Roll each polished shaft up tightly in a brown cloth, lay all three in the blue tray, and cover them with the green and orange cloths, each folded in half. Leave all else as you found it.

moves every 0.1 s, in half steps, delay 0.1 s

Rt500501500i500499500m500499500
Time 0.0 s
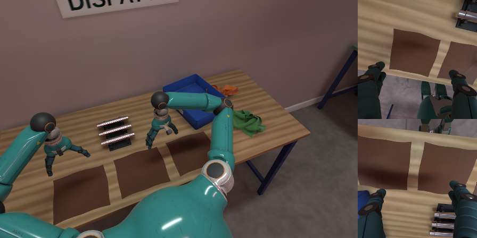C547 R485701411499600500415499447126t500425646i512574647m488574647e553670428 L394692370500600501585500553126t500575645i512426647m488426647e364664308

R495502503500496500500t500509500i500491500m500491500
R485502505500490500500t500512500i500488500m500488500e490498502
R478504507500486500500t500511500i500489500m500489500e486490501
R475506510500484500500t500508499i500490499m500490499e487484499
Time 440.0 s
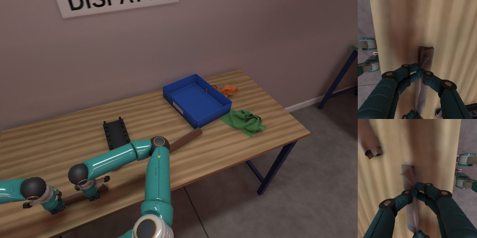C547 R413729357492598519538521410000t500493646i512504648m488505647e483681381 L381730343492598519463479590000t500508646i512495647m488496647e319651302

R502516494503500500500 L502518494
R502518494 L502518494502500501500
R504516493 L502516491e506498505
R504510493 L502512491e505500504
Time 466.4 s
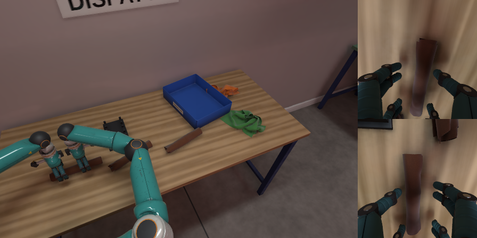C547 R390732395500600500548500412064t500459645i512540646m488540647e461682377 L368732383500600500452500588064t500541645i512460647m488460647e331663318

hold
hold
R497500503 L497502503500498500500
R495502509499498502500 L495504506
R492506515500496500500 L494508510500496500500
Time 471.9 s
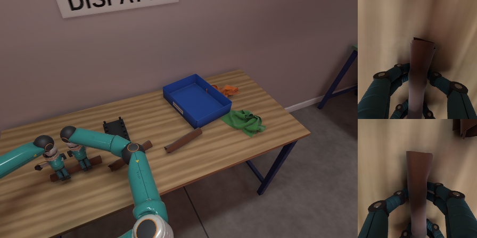C547 R387740399500600500553500415026t500478646i512521647m488521647e458686376 L366741386500600500448500585023t500522644i512483647m488480647e332669320

hold
hold
hold
hold
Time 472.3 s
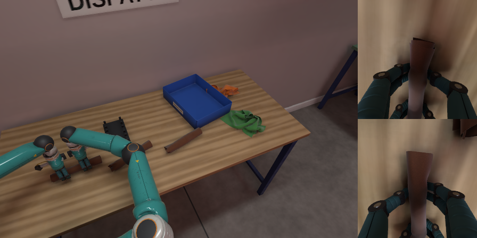C547 R387740399500600500553500415027t500477646i512521647m488521647e458686376 L366741386500600500448500585023t500522644i512483647m488480647e332669320

hold
hold
R500496500 L499496502
R500492500 L499492502
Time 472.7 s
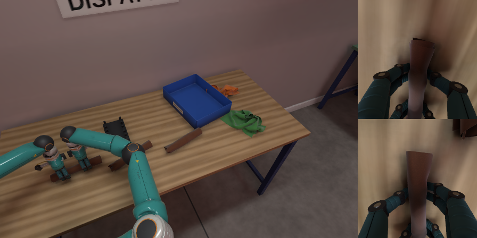C547 R387740399500600500553500415027t500478646i512521647m488521647e458686376 L366741386500600500448500585023t500522644i512483647m488480647e332669320

R500484500 L499484502
R500476500e502480501 L500478500
R501474498 L500476500
R500474497 L500474500
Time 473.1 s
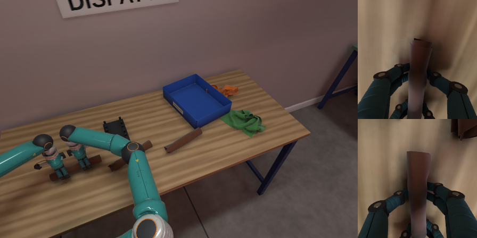C547 R387738400500600500553500415026t500478646i512521647m488521647e458684376 L366739386500600500448500585023t500522644i512483647m488480647e332668320

R498474499 L500476500
R498476499 L500478500
R500480497 L500482500
R501484498 L500486500
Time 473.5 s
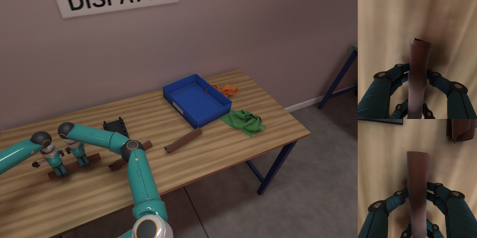C547 R387733400500600500553500415026t500478646i512521647m488521647e458682376 L366734386500600500448500585022t500521644i512484647m488480647e332665319

hold
hold
R498494499
hold
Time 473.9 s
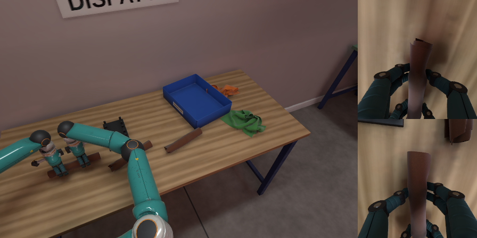C547 R388732400500600500553500415026t500478646i512521647m488521647e458681376 L366733386500600500448500585021t500521644i512485647m488480647e332665319

hold
Lm500526489
hold
hold
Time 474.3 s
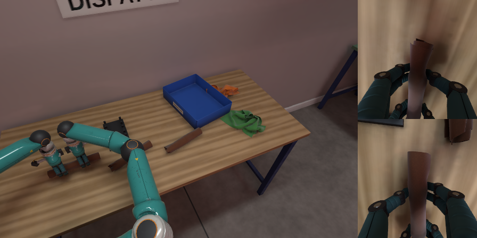C547 R387732399500600500553500415026t500478645i512522647m488521647e458681376 L366733386500600500447500585020t500521644i512485646m488481647e332665319

hold
hold
hold
hold
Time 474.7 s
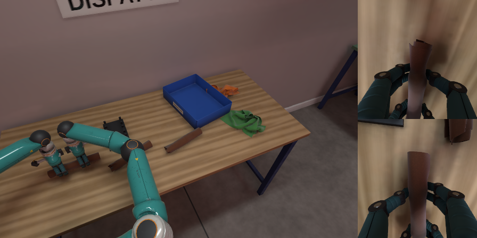C547 R387732399500600500553500415026t500478645i512522647m488521647e458681376 L366733386500600500447500585020t500520644i512486646m488481646e332665319

hold
hold
hold
hold
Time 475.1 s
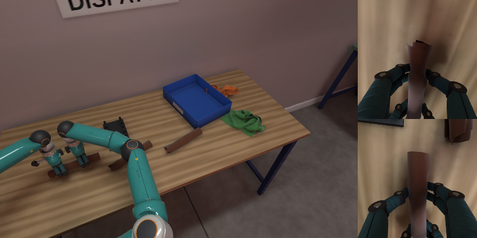C547 R387732399500600500553500415026t500478645i512522647m488521647e458681376 L366733386500600500447500585018t500519644i512487646m488481646e332665319

hold
Lm500525489
Lt500482491i500515494m500521491
Li500514494
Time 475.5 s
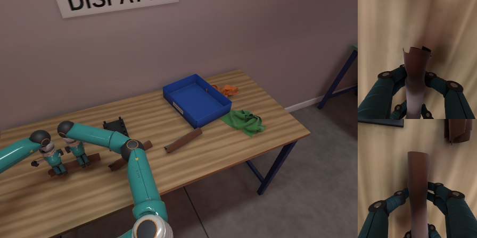C547 R388732400500600500553500415026t500479645i512522647m488521647e458681376 L366733386500600500447500585000t500509640i512496642m488488645e332665320

Li500514494
Lt500481490i500515493m500521490
hold
Lm500521490
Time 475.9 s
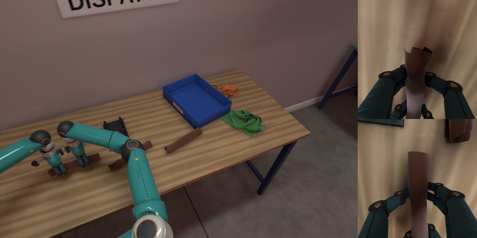C547 R387732399500600500553500415026t500479645i512522647m488521647e458681376 L366733386500600500447500585000t500509640i512496643m488489645e333665320

hold
Lt500481490
hold
Li500516492
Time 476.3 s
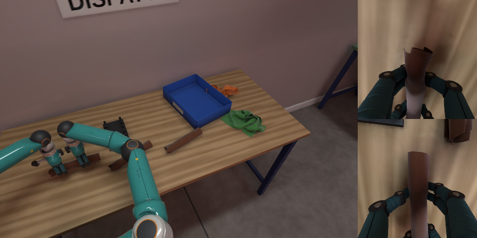C547 R387732399500600500553500415026t500479645i512522647m488521647e458681376 L366733386500600500447500585000t500509641i512496643m488490645e333665320

Lm500521490
Rt500532484
hold
hold
hold
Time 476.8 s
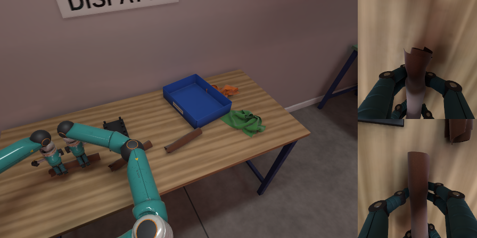C547 R387732399500600500553500415025t500479645i512522647m488521647e458681376 L366733386500600500447500585000t500509641i512496643m488490645e333665320

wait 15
L500496500
R501492498 L500492500
R501486498 L500488500
R500480500 L500482500
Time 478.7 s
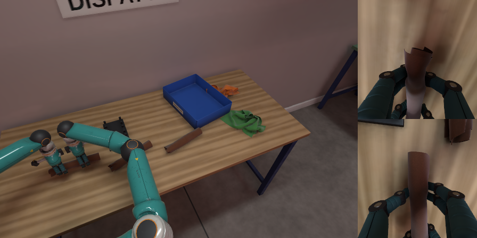C547 R387731399500600500553500415025t500479645i512522647m488521647e458681376 L366732386500600500447500585000t500509641i512496643m488490645e333664320

R500476500 L501478498
R501468498 L501472498
R501464498500502500500 L500468500
R500464500500504500500 L500466500501502498500t500480490
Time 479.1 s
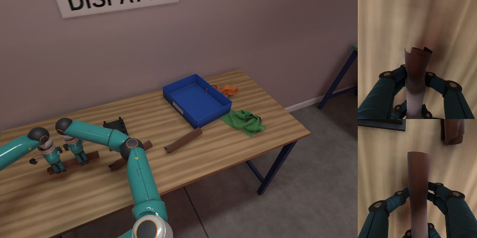C547 R387726399500600500553500415025t500479645i512522647m488521647e458678376 L366727386500600500447500585000t500509641i512496643m488490645e333662319

R503466497500508500500 L501466498501506498500
R508466494500510500500 L504466498500510500500
R511464494500512500500 L508466499500510500500t500480489i500517492m500521490
R515468495500512500500 L511470499500510500500
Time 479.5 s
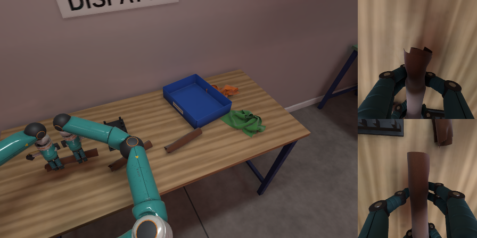C547 R389719398500600500547500412025t500480645i512522647m488521647e459675376 L367720386500600500453500588000t500509641i512496643m488490645e334659319

R516472490500510500500 L513472498498510499500
R516474490500510500500 L511474499500510500500m500522489
R515476489500508500500 L510476498501508498500
R511482491500506500500 L508482497501506498500
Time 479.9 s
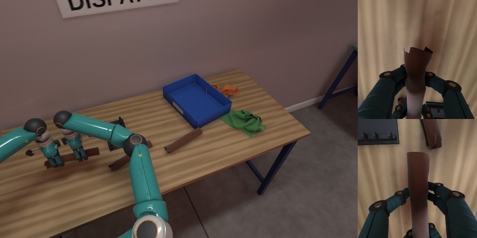C547 R392714397500600500542500409025t500480645i512522647m488521647e462673377 L369716386500600500459500591000t500509641i512496643m488490646e335657319

R508488494500504500500 L504488498
L503492500500502500500
hold
hold
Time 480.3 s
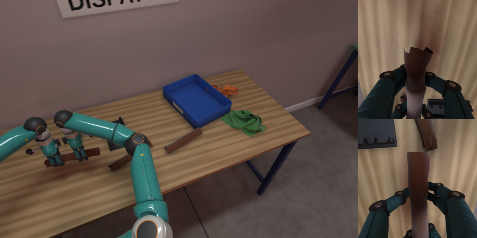C547 R393713396500600500539500408025t500480645i512522647m488521647e464672378 L370714386500600500461500592000t500509641i512496643m488490646e336656319

hold
R501496498
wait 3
B500499500
B500498500
B500497500
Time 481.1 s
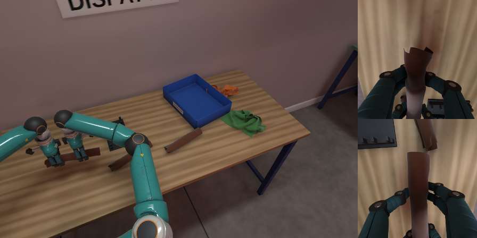C547 R393713396500600500539500408025t500480645i512522647m488521647e464672378 L370714386500600500461500592000t500509641i512496643m488490646e336656319

B500496501
B500495501
B500494501
B500493501
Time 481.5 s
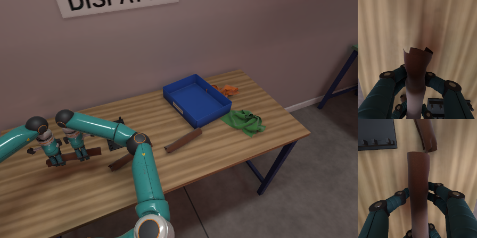C547 R395713396500600500540500408025t500480645i512522647m488521647e466672379 L372714386500600500461500592000t500509641i512496643m488490646e338656320

B500492501
B500491501
B500491501
B500491501
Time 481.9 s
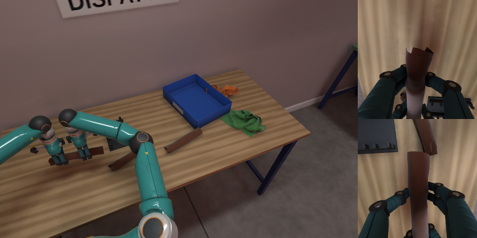C547 R398713398500600500540500408025t500480645i512522647m488521647e469672380 L375714388500600500461500592000t500509641i512496643m488491645e341656321

B500490501
B499490501
B499489501
B500489501
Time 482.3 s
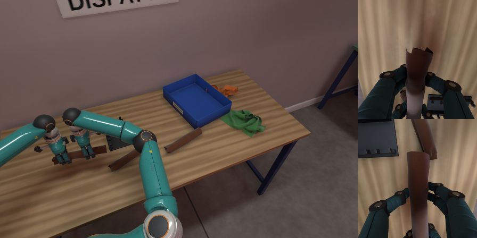C547 R401713399500600500540500408025t500480645i512522647m488521647e472672382 L378714389500600500460500592000t500509641i512496643m488491645e345656322

Li500517491 B500489502
Lt500479488 B500490502
B500490501
B500490501
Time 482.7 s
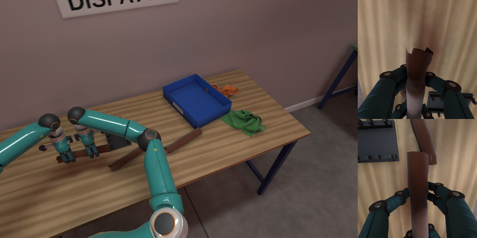C547 R405713401500600500541500409025t500480645i512522647m488521646e476672384 L382714391500600500460500592000t500508641i512496643m488492645e349656324

Li500518491 B500490501
B500491501
Lt500480489 B500492501
B500493501
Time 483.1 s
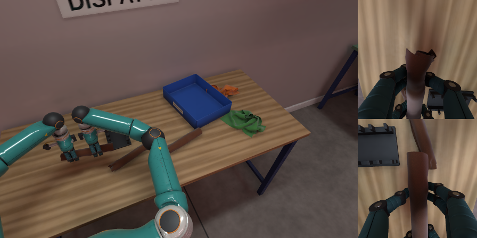C547 R409713402500600500541500409024t500480645i512522647m488521646e479672385 L386714392500600500460500591000t500508641i512496644m488492645e352656325

Lt500479488 B500493501
R498496499500502500500 B500494501
B500495501
B500496500
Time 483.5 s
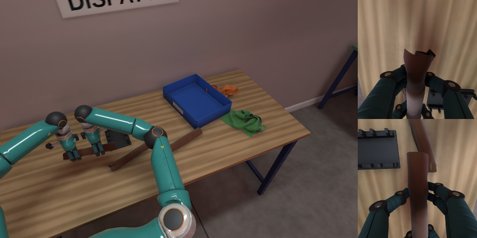C547 R410713403500600500541500409024t500480645i512522647m488520646e481672386 L387714393500600500459500591000t500508642i512496644m488493645e354656325

B500497500
hold
Li500519490m500520490
B500499500
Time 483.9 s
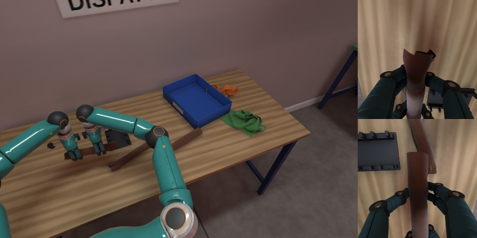C547 R411713404500600500541500409024t500480645i512522647m488520646e482673387 L389714393500600500459500591000t500508641i512496644m488493645e355656326

B500498500
B500497501
B500495501
B500494501
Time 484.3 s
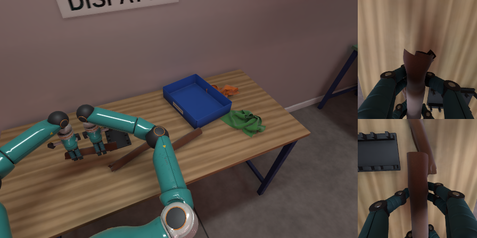C547 R412713404500600500541500409024t500480645i512522647m488520646e483673387 L389714394500600500459500591000t500508641i512496644m488493645e356656326

B499493501
B499492501
B500491501
R501494498 B500490501
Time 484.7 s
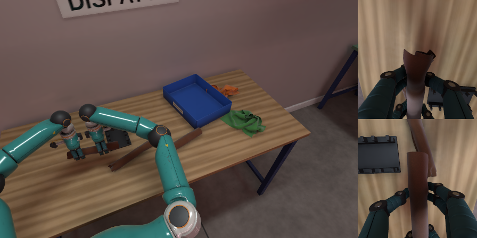C547 R415713405500600500541500409024t500480645i512522647m488520646e486672389 L392714394500600500459500591000t500508641i512496644m488493645e359656327

B500490501
Lt500479488 B500490501
B500490501
Lm500520489 B500489501
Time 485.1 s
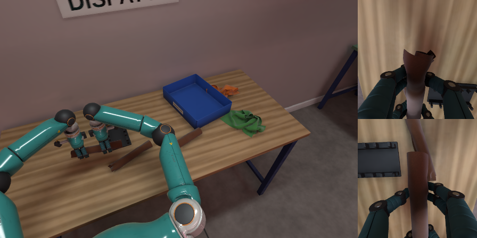C547 R418713407500600500542500409024t500480645i512522647m488520646e490672391 L396714396500600500459500591000t500508641i512497644m488493645e363656329

B500490501
B500490501
B500491501
B500492502
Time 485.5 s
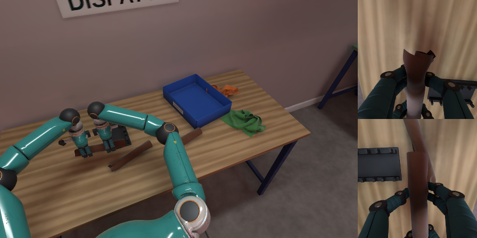C547 R422713408500600500542500409024t500480645i512522647m488520646e493672393 L399714398500600500458500591000t500508641i512496644m488493645e367656330

B500493501
B500494501
B500495501
B500496500
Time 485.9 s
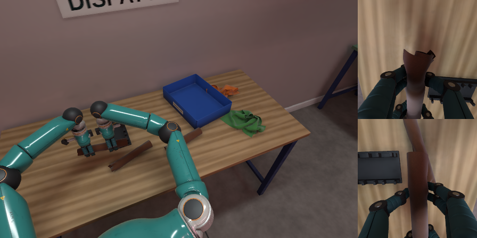C547 R424713410500600500542500409024t500480645i512522647m488520646e495672394 L401714399500600500458500591000t500508641i512496644m488493645e369656331

hold
hold
B500499501
B500498501
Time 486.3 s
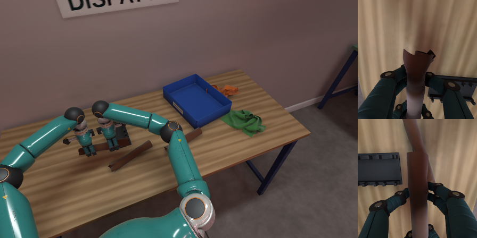C547 R425713410500600500542500409024t500480645i512522647m488520646e496672394 L402714399500600500458500591000t500508641i512496644m488493645e370656331

B500497500
B500496500
B499495501
B499493501
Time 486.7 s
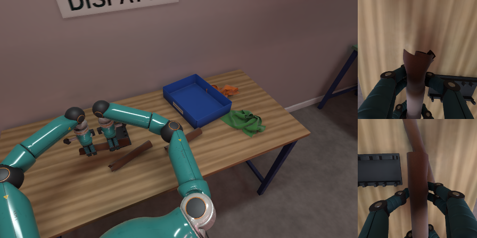C547 R426713410500600500542500409024t500480645i512522647m488520646e497672395 L403714400500600500458500591000t500508641i512496644m488493645e371656332

B500492501
B500492501
B500491501
B500490501
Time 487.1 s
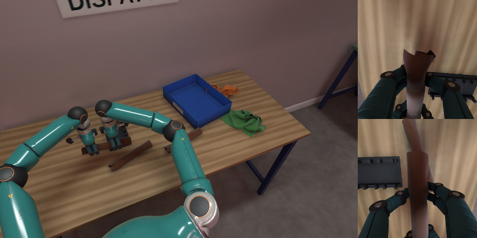C547 R428713411500600500543500409024t500480645i512522647m488520646e499672396 L406714401500600500458500591000t500508641i512496644m488493645e373656332

B500490501
B500490501
B500489502
B500489502
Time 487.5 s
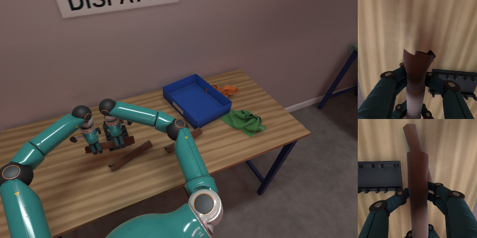C547 R432713413500600500543500410024t500480645i512522647m488520646e504672398 L410714402500600500457500590000t500508641i512496644m488493645e378656334

B500490501
B500490501
B500491501
B500491501
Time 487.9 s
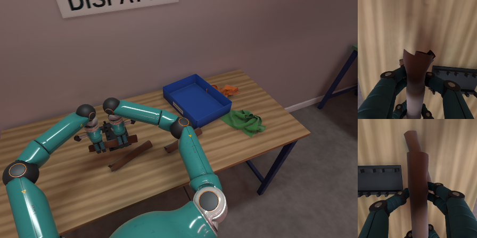C547 R436713415500600500543500410024t500480645i512522647m488520646e507672400 L413714404500600500457500590000t500508641i512496644m488493645e382656336

B500492501
B500492501
B500493501
B500495501
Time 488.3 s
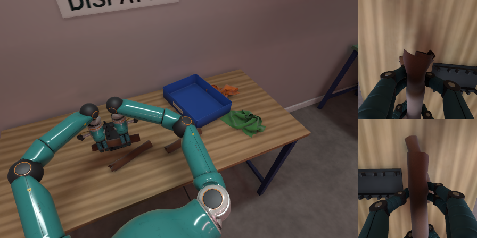C547 R438713416500600500544500410024t500480645i512522647m488520646e510672402 L416714405500600500457500590000t500508641i512496644m488493645e385656337

B499496501
B499497500
hold
B500499500
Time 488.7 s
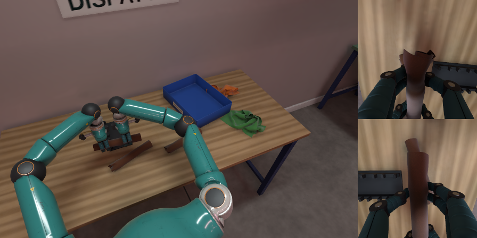C547 R440713417500600500544500410024t500480645i512522647m488520646e511672402 L417714406500600500457500590000t500508641i512496644m488493645e386656337

hold
B501498500
B500497500
B500495501
